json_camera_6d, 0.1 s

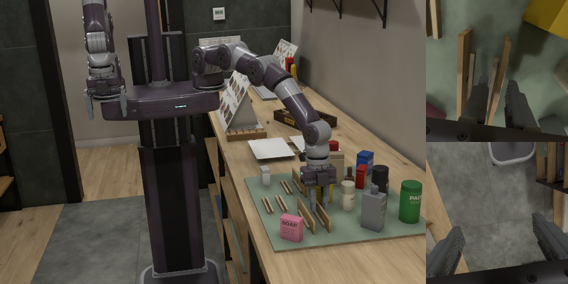R -335 -90 1449, 7 94 34, 99 -10 8, 94. L 315 190 1347, 8 97 23, 99 -10 7, 26. Base. Camera 705, -7 -94 -34
{"right": {"position": [-0.335, -0.090, 1.449], "rotation": [-0.113, -0.335, 0.935, 0.991, -0.100, 0.084], "gripper": 0.094}, "left": {"position": [0.315, 0.190, 1.347], "rotation": [-0.094, -0.225, 0.970, 0.992, -0.100, 0.073], "gripper": 0.026}, "base": [0.000, 0.000, 0.000]}

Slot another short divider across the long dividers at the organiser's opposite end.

{"right": {"position": [-0.335, -0.090, 1.449], "rotation": [-0.113, -0.335, 0.935, 0.991, -0.100, 0.084], "gripper": 0.094}, "left": {"position": [0.315, 0.191, 1.347], "rotation": [-0.093, -0.224, 0.970, 0.992, -0.100, 0.073], "gripper": 0.026}, "base": [0.000, 0.000, 0.000]}
